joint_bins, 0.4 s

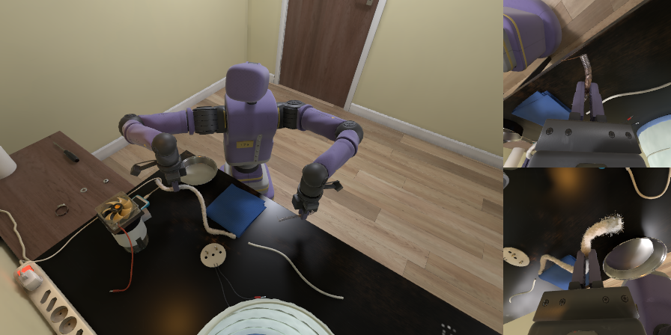R joints 138 84 -104 125 105 -105 -59, 295 -273 99, -1 0 -100, -98 -21 1, 5. L joints 120 34 -101 89 105 -89 -32, 436 112 76, 0 0 -100, 100 9 0, 8. Torso joints 164. Camera 870 -138 758, -68 13 -72, 15 99 3

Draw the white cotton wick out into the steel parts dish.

97 122 159 121 128 122 129 0 110 125 153 118 115 110 126 0 152
